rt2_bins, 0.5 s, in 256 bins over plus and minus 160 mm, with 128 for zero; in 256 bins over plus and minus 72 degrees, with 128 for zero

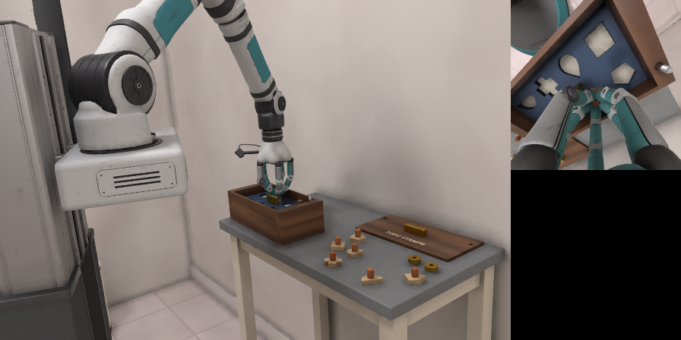R 433 384 90, 0 0 -100, 96 29 0, 9, tips 0 -13 146, 12 -4 147, 7 10 146, -7 9 147, -12 -4 147. Base. Camera 136 -840 463, 19 95 -24, 97 -21 -8

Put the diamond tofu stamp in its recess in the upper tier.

0 128 128 127 128 128 128 234 128 121 131 138 126 133 134 136 132 122 137 133 118 125 133 128 128 128
